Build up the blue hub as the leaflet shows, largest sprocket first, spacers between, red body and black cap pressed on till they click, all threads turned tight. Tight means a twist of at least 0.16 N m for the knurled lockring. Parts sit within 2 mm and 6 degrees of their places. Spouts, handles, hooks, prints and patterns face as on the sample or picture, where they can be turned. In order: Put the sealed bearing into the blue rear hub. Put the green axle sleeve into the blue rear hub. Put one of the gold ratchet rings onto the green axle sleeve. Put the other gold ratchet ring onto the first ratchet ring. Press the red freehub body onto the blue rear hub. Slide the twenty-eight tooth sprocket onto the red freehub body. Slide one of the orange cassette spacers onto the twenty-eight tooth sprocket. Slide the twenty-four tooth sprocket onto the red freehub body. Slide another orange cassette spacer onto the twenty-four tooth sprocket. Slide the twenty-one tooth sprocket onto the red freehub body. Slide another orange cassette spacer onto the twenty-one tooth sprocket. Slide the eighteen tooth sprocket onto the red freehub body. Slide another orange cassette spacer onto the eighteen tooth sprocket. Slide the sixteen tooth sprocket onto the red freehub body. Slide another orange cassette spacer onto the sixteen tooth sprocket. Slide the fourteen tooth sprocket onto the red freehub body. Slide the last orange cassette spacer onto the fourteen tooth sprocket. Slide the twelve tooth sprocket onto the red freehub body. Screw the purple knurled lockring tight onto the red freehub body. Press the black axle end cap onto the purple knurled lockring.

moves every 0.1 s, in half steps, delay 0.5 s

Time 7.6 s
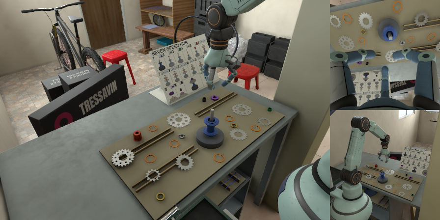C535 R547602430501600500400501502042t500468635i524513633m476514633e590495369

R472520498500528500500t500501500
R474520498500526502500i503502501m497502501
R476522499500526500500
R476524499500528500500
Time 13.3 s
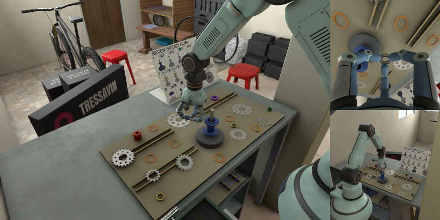C535 R528635426499600500443500582022t500482632i517509632m484509632e571510383

R511512498
hold
hold
R500504500
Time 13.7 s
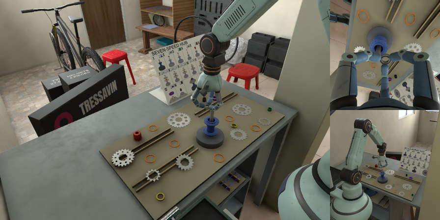C535 R543621424498600500443499582022t500482632i517509632m484509632e583499374

R500508500
R498510500
R500514500
R500520500
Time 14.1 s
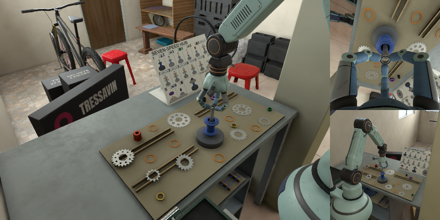C535 R546622423498600499443500582022t500482632i517509632m484509632e585498374

R500526500
R500530500
R500532500
R500532500
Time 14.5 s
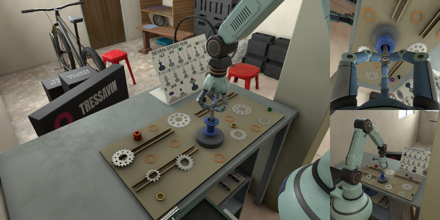C535 R546624423498600499443500582022t500482632i517509632m484509632e584499375

R500530500
R500524500
R500516500
R500512500
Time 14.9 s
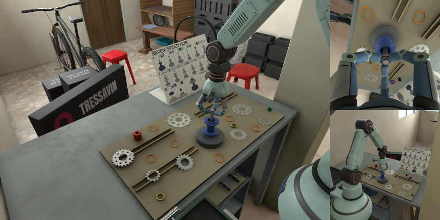C535 R546628423498600499443500582021t500482632i517509632m484509632e582501378

R500510500i492497496
hold
hold
hold
